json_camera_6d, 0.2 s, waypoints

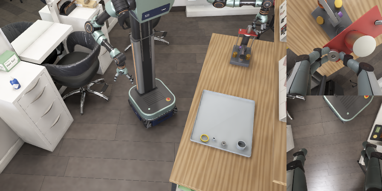R -157 -121 1828, 6 64 77, 98 9 -15, 126, tips 0 -75 146, 12 74 147, -12 74 147. L 872 -495 1727, 6 64 77, -46 -66 59, 21, tips 0 19 146, 12 -18 147, -12 -20 147. Base. Camera 2129, -6 -64 -77
{"right": {"position": [-0.157, -0.121, 1.828], "rotation": [0.170, -0.762, 0.625, 0.984, 0.093, -0.154], "gripper": 0.126, "thumb": [0.000, -0.075, 0.146], "index": [0.012, 0.074, 0.147], "middle": [-0.012, 0.074, 0.147]}, "left": {"position": [0.872, -0.495, 1.727], "rotation": [-0.883, 0.393, -0.255, -0.465, -0.664, 0.586], "gripper": 0.021, "thumb": [0.000, 0.019, 0.146], "index": [0.012, -0.018, 0.147], "middle": [-0.012, -0.020, 0.147]}, "base": [0.000, 0.000, 0.000]}

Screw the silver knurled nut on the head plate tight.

{"right": {"position": [-0.157, -0.122, 1.828], "rotation": [0.170, -0.762, 0.625, 0.984, 0.093, -0.154], "gripper": 0.126, "thumb": [0.000, -0.075, 0.146], "index": [0.012, 0.074, 0.147], "middle": [-0.012, 0.074, 0.147]}, "left": {"position": [0.872, -0.495, 1.726], "rotation": [-0.998, 0.046, 0.043, -0.008, -0.770, 0.638], "gripper": 0.004, "thumb": [0.000, 0.008, 0.142], "index": [0.012, -0.013, 0.145], "middle": [-0.012, -0.014, 0.145]}, "base": [-0.001, 0.000, 0.001]}
